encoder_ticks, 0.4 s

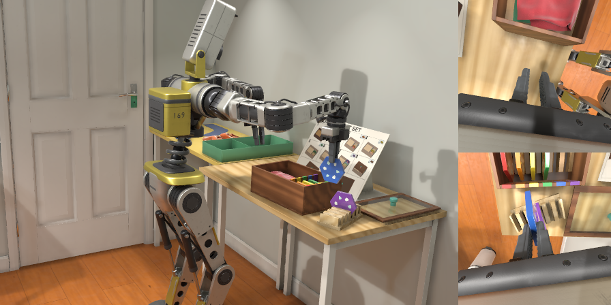R joints 51 92 -44 104 92 -96 -91, 347 -479 218, 0 -1 -100, 97 24 0, 9. L joints 92 20 -93 114 90 -73 7, 338 -38 182, 0 -26 -97, -100 -6 1, 18. Torso joints 432. Base. Camera -922 -1793 686, 52 82 -25, 85 -53 4
2629,3094,1542,3228,3100,956,1007,9,3097,2273,995,3342,3071,1221,2132,18,432,0,0,2048

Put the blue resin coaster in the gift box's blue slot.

2709,2870,1530,3265,3016,841,1318,0,3096,2273,994,3342,3069,1222,2132,18,433,0,0,2048
